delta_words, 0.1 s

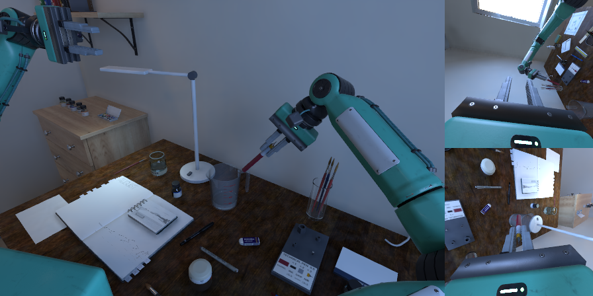R 122 312 563, -54 80 25, -70 -59 40, 13. L -272 49 557, 93 9 -35, -8 100 4, 32. Base. Camera 650, 0 48 88, 100 -1 0

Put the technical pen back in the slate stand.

R right 41 down 39 away 4 tipnear 4 cw 1 tipright 8 close 13 L right 0 tipaway 0 B500500500
